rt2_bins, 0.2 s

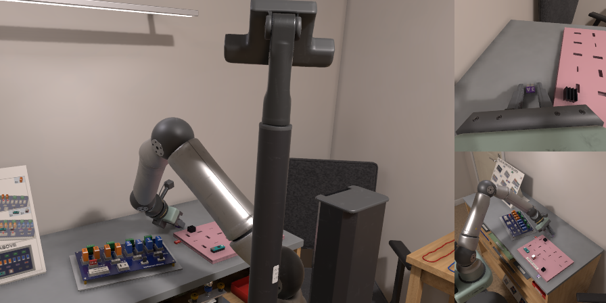R 608 -97 17, 26 -72 -64, -94 -34 0, 27. Base. Camera -530 623 625, 75 -61 -25, -62 -78 4

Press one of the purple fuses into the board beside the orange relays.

0 128 129 128 128 128 128 255 128 128 128
